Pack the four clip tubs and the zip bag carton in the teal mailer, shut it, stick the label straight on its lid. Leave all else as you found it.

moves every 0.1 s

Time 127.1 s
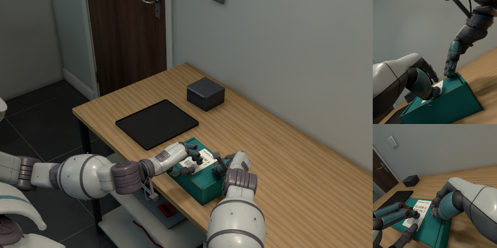C536 R525762548447564555572499570000t521549653i530564654m506561653e514730386 L506760549557569544446573457014t523459653i530424654m505424655e360780559

R501495500 L500495501t495518502i500497500m500497499
R502485498t500497500i500504500m500508502 L497487504t496521501i500494500m500494500
R502477496t500486501i500514501m500513501 L492480507t497523500i500491500m500491500e500491511
R505478489t501481501i500525502m500518501 L481479516t499519499i500490500m500490500e488488518
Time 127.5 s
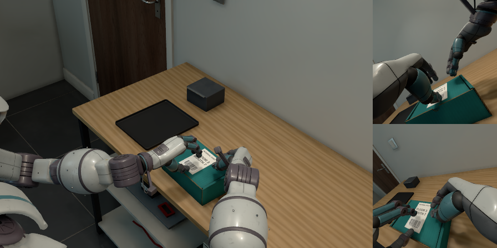C536 R526755547447564555572500570010t521542653i530572655m506571654e514728385 L504754551557569544446572457044t518482655i530417654m505417655e360778561

R508483483t500482500i500516499m500513499 L472482525t502498499e474487522
R512486477t500490500i500511499m500514500 L465486532t503489499e462486523
R513487476 L462487534t503487499e456484524
R514489475 L460488535e453482523
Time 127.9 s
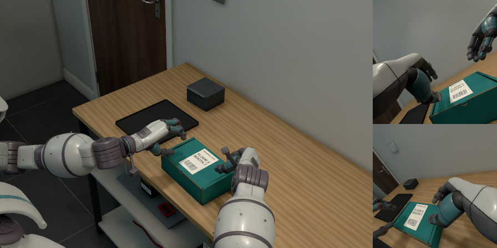C536 R531749537447564555572500569039t521528653i530588654m506588654e514724378 L489748564557569544446572457042t521474653i530412654m505412654e346772571

R513490475 L460488535e452480522
R513489474 L460488536e451477521
R513489475 L461488535t500499500e450474519
R513489476 L461489535e449471517
